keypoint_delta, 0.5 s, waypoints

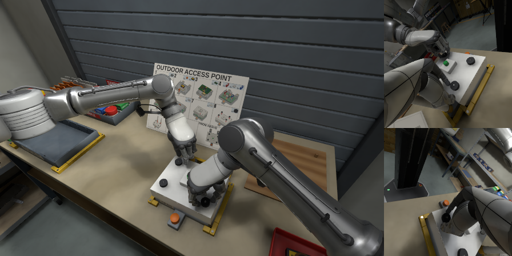R 10 484 265, 0 100 1, -98 0 -19, 15, tips 15 28 134, 16 73 135, 7 47 80, -11 44 72. L -61 483 423, 0 100 0, -57 0 82, 15, tips 15 -29 134, 17 -73 136, 7 -47 80, -11 -43 71. Base. Camera 573, -4 64 77, 100 6 0

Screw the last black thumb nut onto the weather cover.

R498499500496501500505501501t500500500i500499500m500500499r500500500 L490499470502500497497500505t500499500i500500500m500500500r500500500 B500500500
